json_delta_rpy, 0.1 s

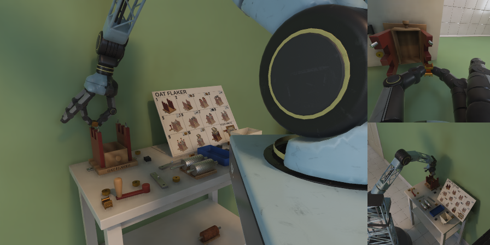R 630 -545 983, 31 2 -95, 75 60 26, 11, tips 0 -19 175, 30 106 172, 0 16 178, -30 96 176. Base. Camera 216 295 1155, 9 -97 -22, -100 -9 -4

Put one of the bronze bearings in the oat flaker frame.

{"arm": {"position": {"x": -0.1, "y": -0.2, "z": -2.7}, "rotation": {"roll": 0.2, "pitch": -1.5, "yaw": 0.5}, "grip": 0.00}}
